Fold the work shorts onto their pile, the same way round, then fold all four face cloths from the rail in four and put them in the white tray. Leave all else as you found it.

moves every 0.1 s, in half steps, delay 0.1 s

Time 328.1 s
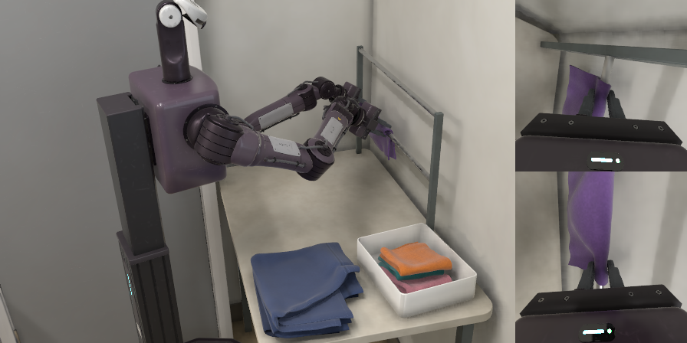C528 R592711712576555534551417523023e521680607 L584711762576555534550417522023e463699700

R487492493 L490490494
R487492493 L490492494
R487492493 L490492494
R490494494 L490492494
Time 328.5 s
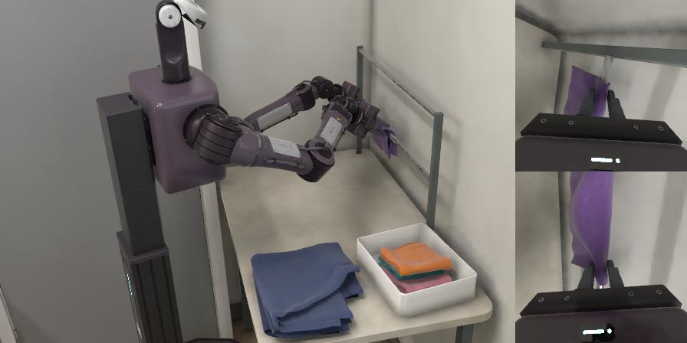C528 R590710712576555535551417523022e521680606 L582710762576555535550417522022e462699699

R495496496498500501497 L493492495500498500497
R496496497 L497496495500500500497
R495496496 L497496495
R495494494 L495494494
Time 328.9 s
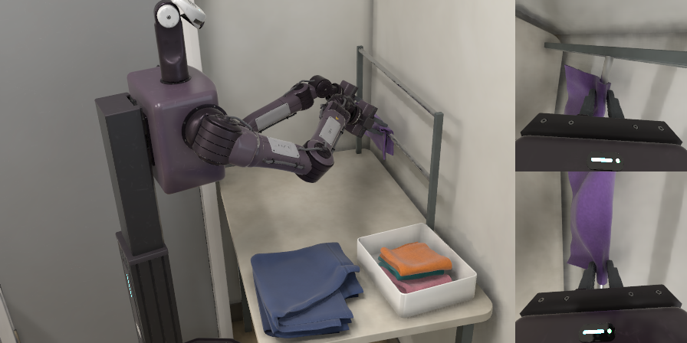C528 R589710711575556534551417524020e521681605 L581710761576555535550417523021e461700699

R495492494502500499497 L493492495
R495492494502500499497 L493492495
R493494495500500500497 L493494495
R493496495500500500497 L494494497500500500497
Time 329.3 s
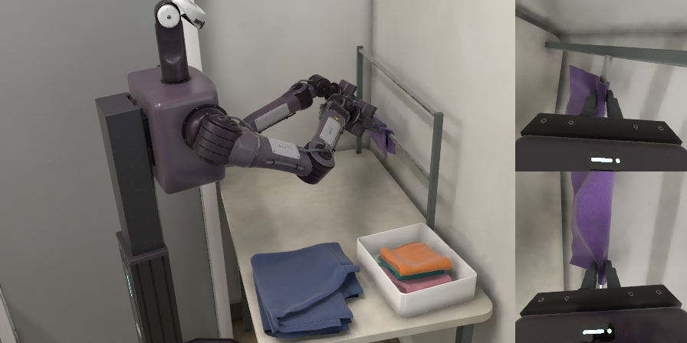C528 R588709711576556534551417523014e521681605 L580709760576555535550417523018e461701699

R493496495500500500497 L494494497
R495494494500500500497 L495494494500500500497e506496495
R495494494 L495494494
R495496496500500500497 L495496496500500500497
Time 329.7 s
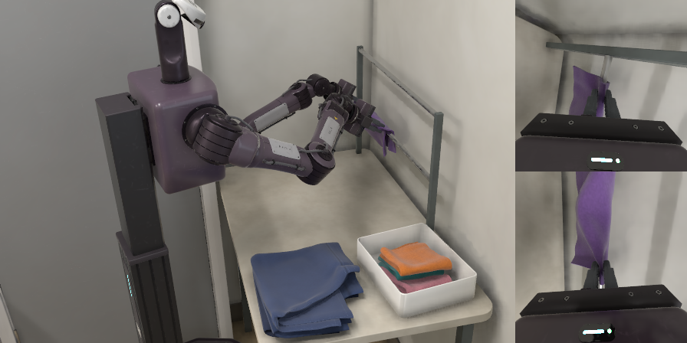C528 R587708710576556534551417523010e521681604 L579708760576555534550417523012e461701697

L496498497
L498498496500500500497
hold
hold
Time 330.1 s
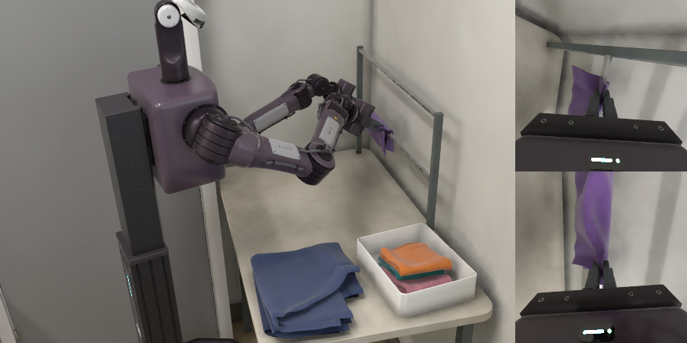C528 R587708710575556534551417523006e521681604 L579708760576555534550417523006e460701697

hold
hold
hold
hold
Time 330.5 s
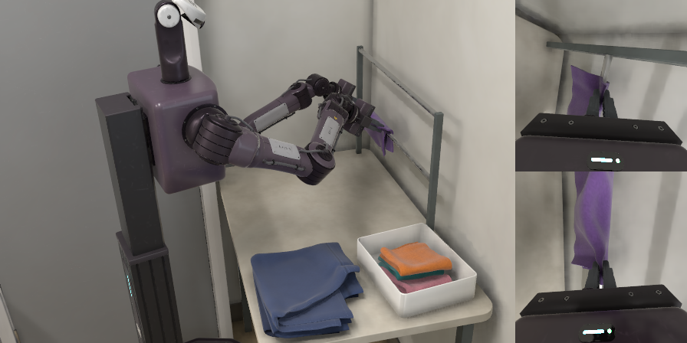C528 R587708710576556534551417523006e521681604 L579708760576555534550417523006e460701697

hold
hold
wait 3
R495496494 L494496497
R490494494 L489494497
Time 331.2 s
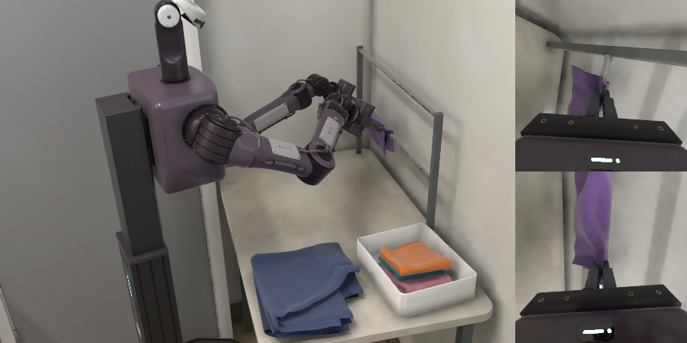C528 R587708710576556534551417523006e521681604 L579708760576555534550417523006e460702697

R486492494 L485492497
R484492495 L484490495
R486494494 L484492495
R484492495 L486494494
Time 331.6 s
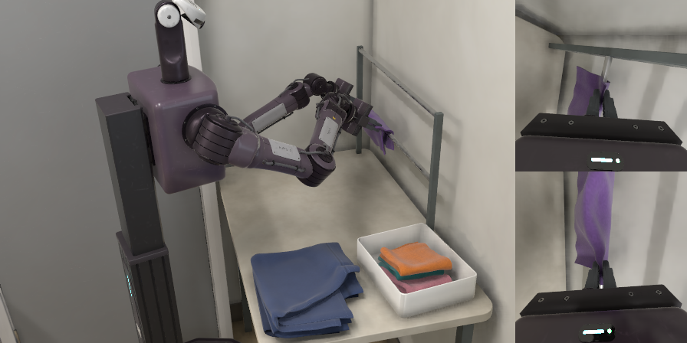C528 R584707710575556534551417523006e521682602 L576706759576555534550417523006e458703696

R483492493 L485494492
R483492493 L483492493
R482494491 L480492492
R480494492 L480492492
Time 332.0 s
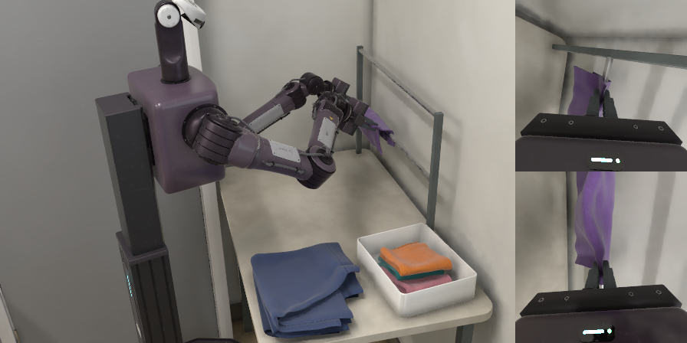C528 R581706709575556534551417523006e521683601 L572706759576555534550417523006e456705695

R480494492 L480494492
R479494491 L479496491
R479496491 L479496491
R477496492 L479494491
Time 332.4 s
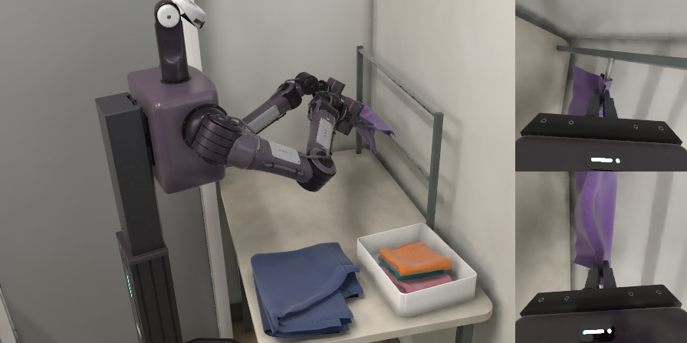C528 R577705708575556534551417523006e521685599 L568705757576555534550417523006e454707694

R477498490 L477498490
R477498490 L477498490
R474500489 L474500489
R471500488 L471500488e488510486
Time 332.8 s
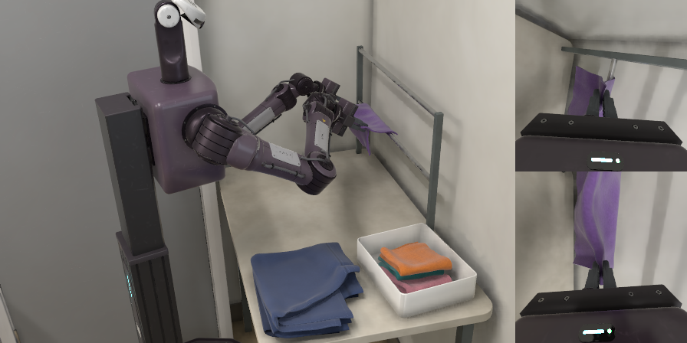C528 R572705706576556534551417523006e521686597 L563705756576555534550417523006e450710692

R470502486 L470502486e487512484
R471502484 L472502485e486510487
R476504484 L476504484e485510490
R480504483 L480502483e486508491
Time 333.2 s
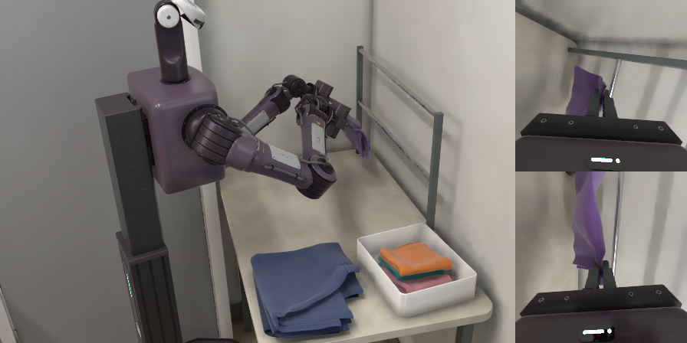C528 R565705703576556534551417523006e522688594 L557705753576555534550417523006e446713688

R487504484 L487502484e492506493
R494504480500502500500 L494506480500502500500e495502494
R500506470501506502500 L500506470500504500500e494502492
R504508460500506500500 L504508460500506500500e493504490
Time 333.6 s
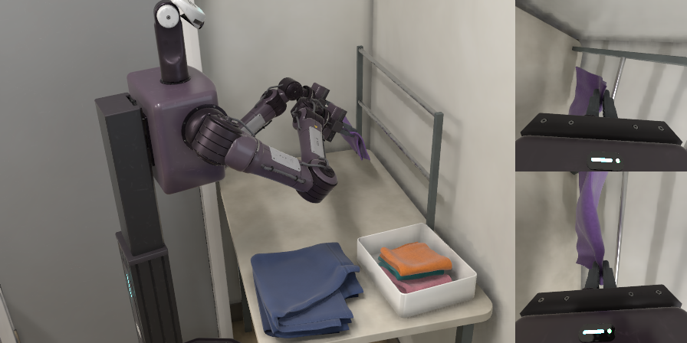C528 R563707700576556534551417523006e522689591 L555707749576555534551417523006e444714685

R507510449500506500500 L506510447500506500500e488506490
R509510439500506500500 L508508437500506500500e486508491
R510512429500506500500 L508510430500506500500e483508493
R510512425500506500500 L511512426502506499500e482506496
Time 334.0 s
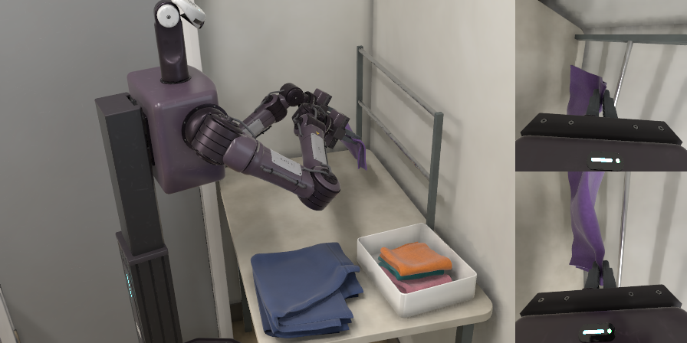C528 R565709688577556530552417521006e523690580 L557709738578556530552417520006e440716683

R512514424500506500500 L512514424500506500500e483504498
R512514424500506500500 L512516424500506500500e487504500
R511514426500506500500 L511514426500506500500e489504501
R510516429500506500500 L508514430500506500500e494502501
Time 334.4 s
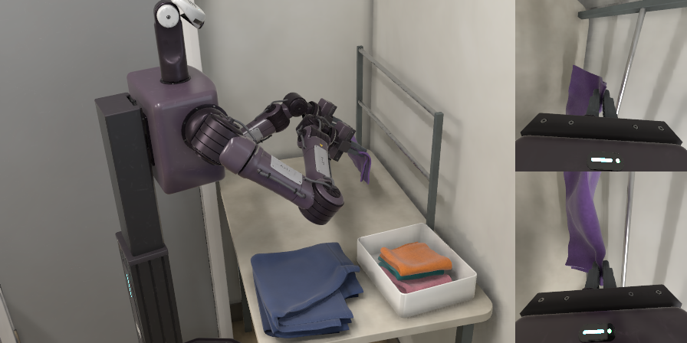C528 R568713671578556527553417518006e523691565 L560713721579555527552417518006e435718682

R508516435500506500500 L508516435500506500500e496502500
R507514440500506500500 L509516439500506500500e499500498
R505516450500506500500 L507514449e501500497
R504514457 L504512457500504500500
